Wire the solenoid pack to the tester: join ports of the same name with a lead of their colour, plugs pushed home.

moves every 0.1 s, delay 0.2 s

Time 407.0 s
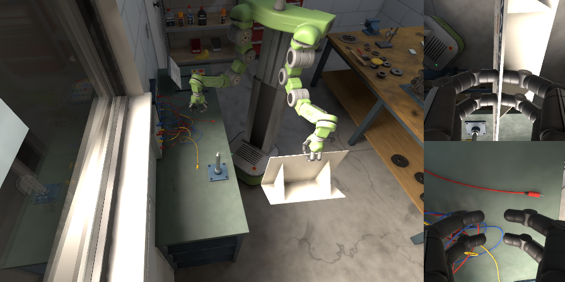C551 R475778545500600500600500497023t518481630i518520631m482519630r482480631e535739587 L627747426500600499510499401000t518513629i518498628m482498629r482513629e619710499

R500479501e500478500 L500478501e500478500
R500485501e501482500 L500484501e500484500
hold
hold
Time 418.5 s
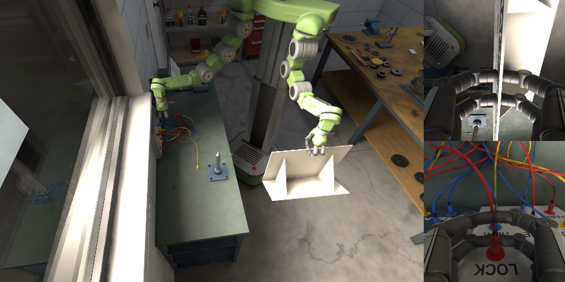C551 R420768516497600499515500401000t518495628i518504628m482511628r482490628e487710557 L627739426500600499510499401000t518513629i518498628m482498629r482513629e619701499

R490497501
R489498500
Rm500470477
hold
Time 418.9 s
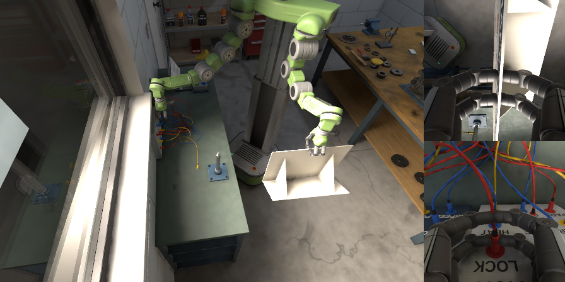C551 R419768515497600499515500401000t518495628i518504628m482511628r482490628e485709557 L628739426500600499510499401000t518513629i518498628m482498629r482513629e619701499

hold
R493497501
R497497502
R501498502
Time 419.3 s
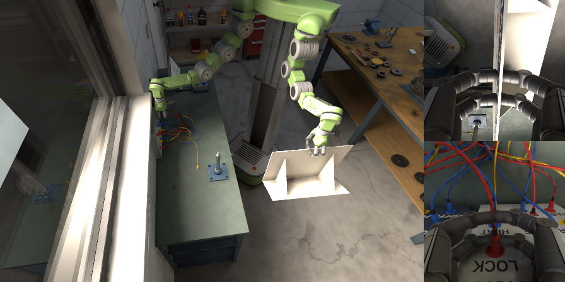C551 R419768515496600499515500401000t518495628i518504628m482511628r482490629e485709557 L628739426500600499510499401000t518513629i518498628m482498629r482513629e619701499

R502498502
Rr500530476
hold
hold
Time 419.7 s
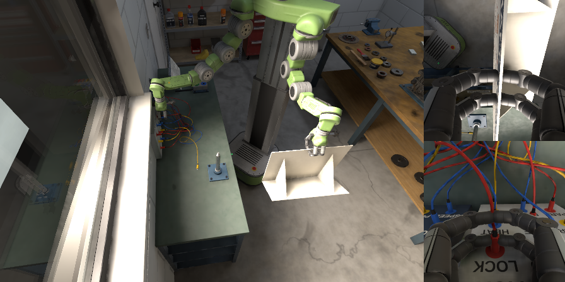C551 R419768516496600499515500401000t518495628i518504628m482511628r482490629e487710557 L627739425500600499510499401000t518513629i518498628m482498629r482513629e619701499

Rm500471477r500529476
Rt501512490i500480484m500478484r500522484
Rt500498498i500499497m500494496r500505496
Rt500487503i500513502m500506502r500492502
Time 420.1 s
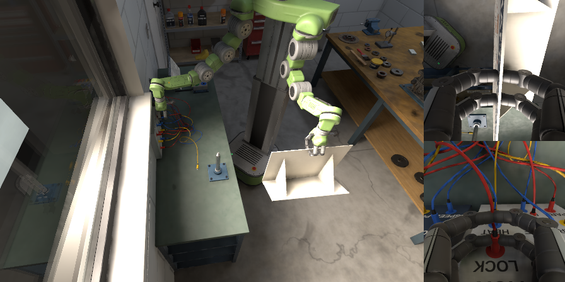C551 R419768516496600499515500401000t518495628i518504628m482511629r482490629e487710557 L627739426500600499510499401000t518513629i518498628m482498629r482513629e619701499

Rt500486503i500517503m500508502r500490502
Rt500488503i500516503m500509502r500490502
Rt500496500i500507501m500505501r500495500
Rt500500499i500501500m500501500r500499500
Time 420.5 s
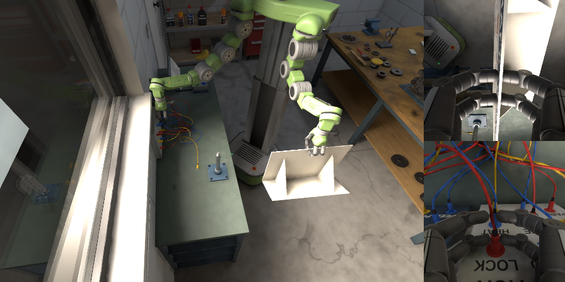C551 R419767516496600499515500401018t518482631i518516630m482517630r482483631e487710558 L627739426500600499510499401000t518513629i518498628m482498629r482513629e619701499

hold
Rt500501500r500501500
hold
R502497501
R503494502
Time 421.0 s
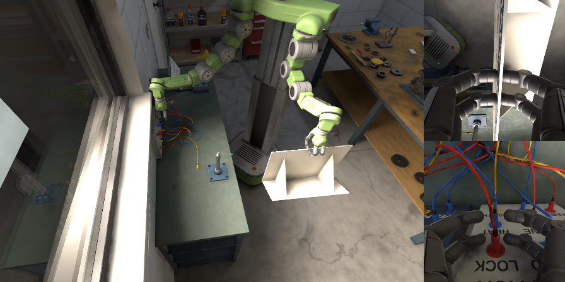C551 R419767516496600499515500401023t518480631i518520631m482520631r482480631e487710557 L627739426500600499510499401000t518513629i518498628m482498629r482513629e619701499

R507491502
R513489502500498500500
R524488501500496500500
R533490500500494500500
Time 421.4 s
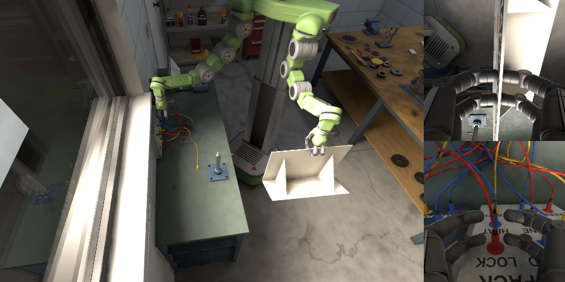C551 R422764516496600499516500401023t518480631i518520631m482520631r482481631e489712558 L627739426500600499510499401000t518513629i518498628m482498629r482513629e619701499

R543496498500490499500
R548502494501485498500
R550509490501481498500
R548515486501477498500
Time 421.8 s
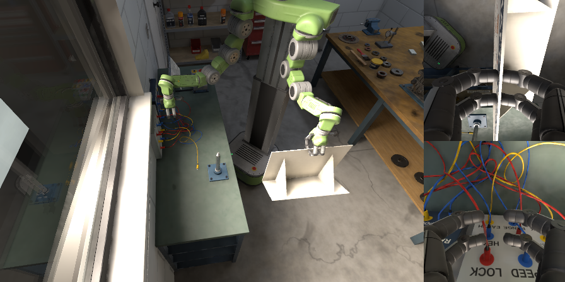C551 R438762515496600499530500404023t518480631i518520631m482520631r482481631e500719561 L627739426500600499510499401000t518513629i518498628m482498629r482513629e619701499

R546521483501475498500
R542524483501475498500
R537525486501478498500
R530522490500483499500
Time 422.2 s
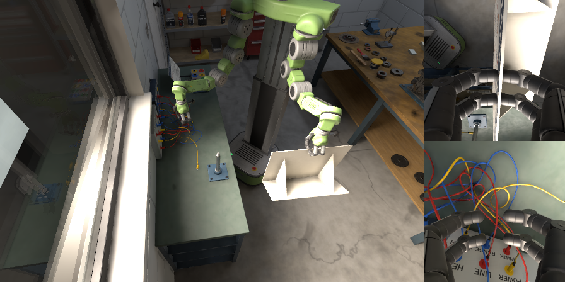C551 R457770508499600500560501420023t518480631i518520631m482520631r482481631e511724561 L627739426500600499510499401000t518513629i518498628m482498629r482513629e619701499

R521516494500488499500
R513510497500493499500
R506505500
R502502501499499500500
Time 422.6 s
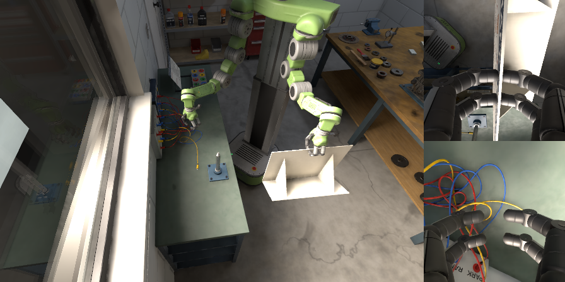C551 R466777504500600500574500432023t518480631i518520631m482520631r482481631e516727562 L627739426500600499510499401000t518513629i518498628m482498629r482513629e619701499

hold
hold
R500499502 B501501500
B506506500
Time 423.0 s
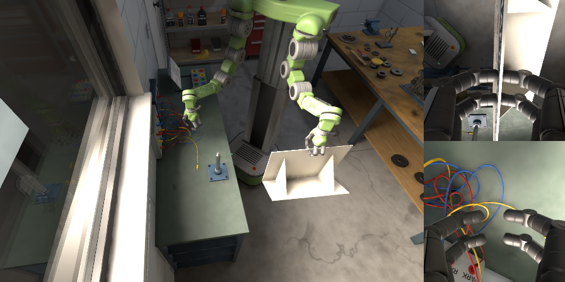C551 R467778504500600500574500433023t518480631i518520631m482520631r482481631e516728562 L627739426500600499510499401000t518513629i518498628m482498629r482513629e619701499

B515517500
B525529499
R501501495501500500500 B533539499
B538544499
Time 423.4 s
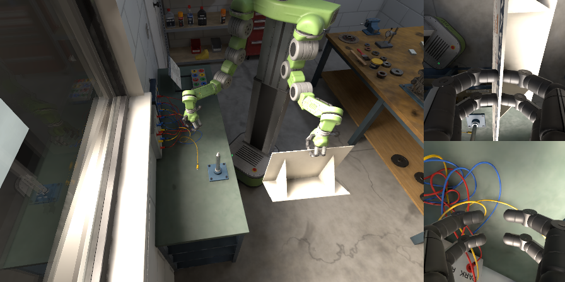C551 R467778498500600499574499433023t518480631i518520631m482520631r482481631e517727555 L628737420500600498510498401000t518513629i518498628m482498629r482513629e620701491

B539546499
B536542499
R500498505 B529534499
B520523500
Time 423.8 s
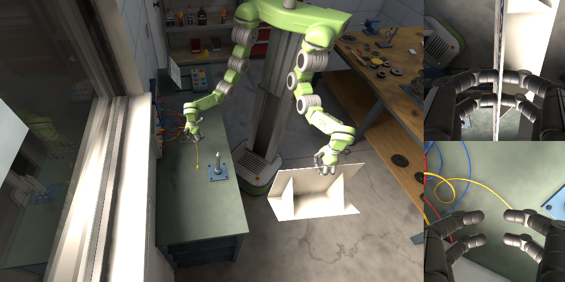C551 R472778471500600501574500433023t518480631i518520631m482520631r482481631e521727531 L632740392500600500510500400000t518513629i518498628m482498629r482513629e624701467

B510511500
hold
hold
hold
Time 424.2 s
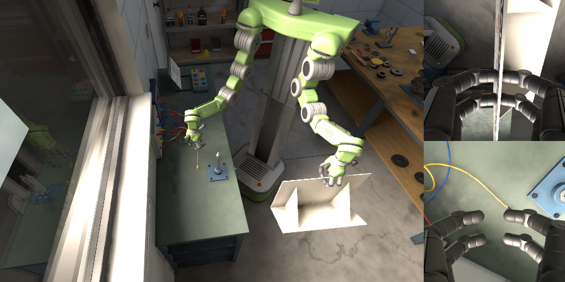C551 R473778465500600500574500433023t518480631i518520631m482520631r482481631e523728524 L633739386500600499510499400000t518513629i518498628m482498629r482513629e625700460

hold
hold
hold
hold
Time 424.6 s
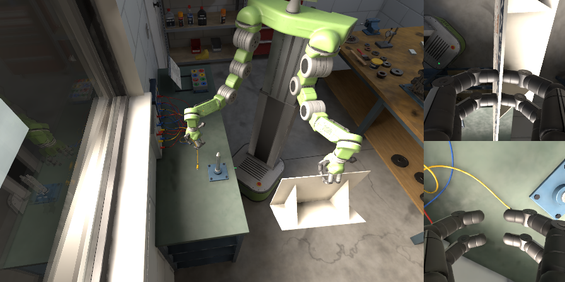C551 R473778465500600500574500433023t518480631i518520631m482520631r482481631e522727523 L633739386500600499510499400000t518513629i518498628m482498629r482513629e625701459

hold
hold
hold
R501502498500497500500
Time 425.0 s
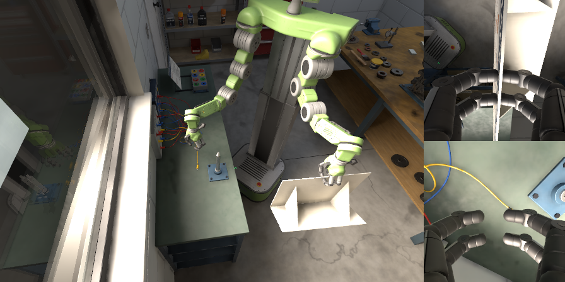C551 R473778465500600500574500433023t518480631i518520631m482520631r482481631e522727523 L633739386500600499510499400000t518513629i518498628m482498629r482513629e625701459

R502505493500492500500
R503510487500485500500
R504514483500480500500
R504518478500474500500
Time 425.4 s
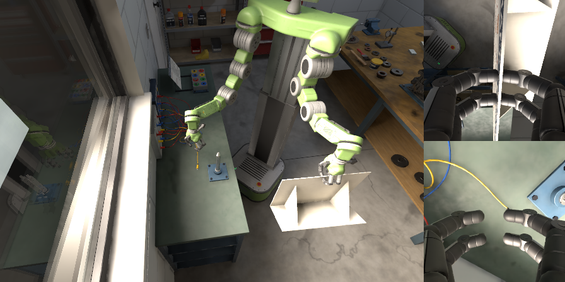C551 R474780462500600500581500441023t518480631i518520631m482520631r482481631e522727522 L633739386500600499510499400000t518513629i518498628m482498629r482513629e625701459

R505520475499470500500
R505519476499470500500
R505516479499475500500
R504511485499482501500
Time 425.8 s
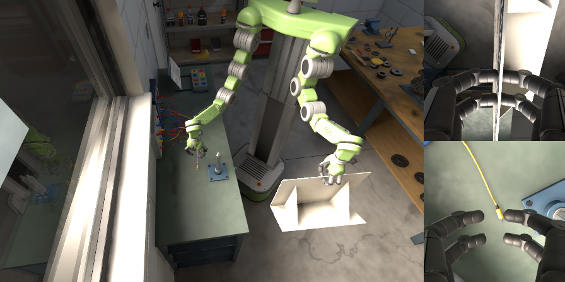C551 R475788452501600501597500477023t518480631i518520631m482520631r482481631e520724515 L633739386500600499510499400000t518513629i518498628m482498629r482513629e625701459

R503507491499489501500
R501503497499494500500
hold
Lm500517486
